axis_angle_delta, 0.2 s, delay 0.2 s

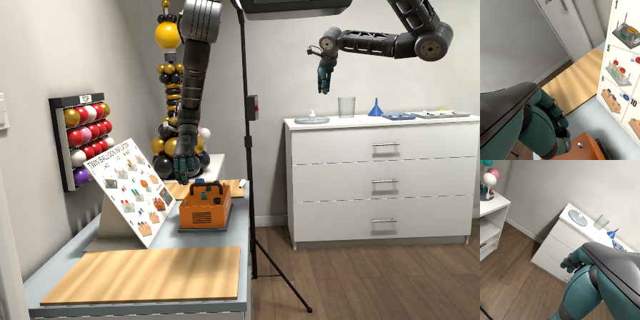R 370 -139 394, 0 0 -100, 100 -1 0, 96, tips 15 -12 123, 21 106 124, 4 106 125, -13 107 122. L -113 365 170, -1 -1 -100, 100 1 -1, 16, tips 15 -30 124, 23 -59 125, 6 -63 125, -10 -43 56. Base. Camera -1239 100 476, 97 7 -22, 6 -100 -6

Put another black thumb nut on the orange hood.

right position: 0.1 0.0 0.0; rotation: -0.43 -0.90 -0.11 0.1
left position: -0.1 -0.2 -3.0; rotation: -0.19 0.27 0.95 0.9; gripper: 0.2; thumb: 0.0 -1.0 -0.3; index: -0.1 0.5 -0.2; middle: 0.0 0.6 -0.2; ring: 0.0 0.0 0.1
base: 0.0 0.0 0.0
